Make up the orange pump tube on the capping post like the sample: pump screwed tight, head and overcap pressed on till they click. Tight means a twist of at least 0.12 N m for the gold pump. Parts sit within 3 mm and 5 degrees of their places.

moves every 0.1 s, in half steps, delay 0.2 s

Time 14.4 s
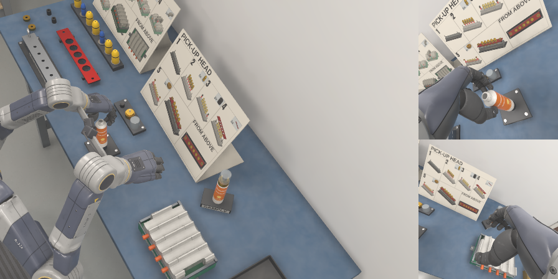C555 R489777412492595529587492548062t515508624i521585626m504586625r488586622l473589609e449794345 L459817476500600500423500436037t513483625i523430625m506432625r490457556l478458551e380818458

R457566554531514509500t501516498i500489499m500492499e415602551 L541552582t501500500m500497501r500502505l501502505
R457566552531514511500t499491500i500502500m500499500 L539558578t501498500i501499500r500502504l500501504
R459562549529514511500t500493500 L534558567t500498500l501502503
R460558545527514508500 L529554559r500500502l500500502
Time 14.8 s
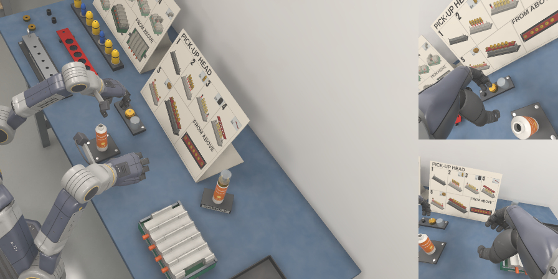C555 R480792425490585552593489535045t515520624i521579625m504581625r488582622l473584609e434817354 L468820493499600500423499436051t515487624i523422625m506422625r490458561l478460555e386814464

R464552541526512506500 L524546546r500500501l500500501
R466548539522510506500 L517534536l500500501
R469546537521510508500 L512526527r500500501
R468544539521510508500e372484631 L507518517
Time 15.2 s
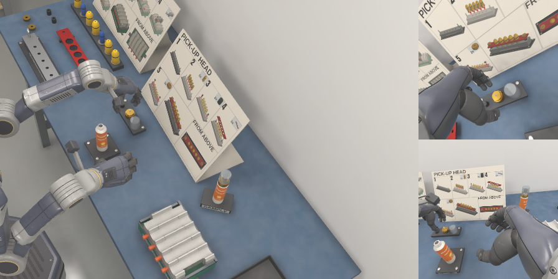C555 R472805436492570571597489523053t515513624i521581625m504581625r488582622l473584609e406834375 L475832506499600499423499436049t515485624i524421625m506421626r490460565l479461559e387813469

R466548541523510508500e372462609
R464554543523510508500e376446583 L498500502
R462558543527512508500e385432570
R462558543529514511500
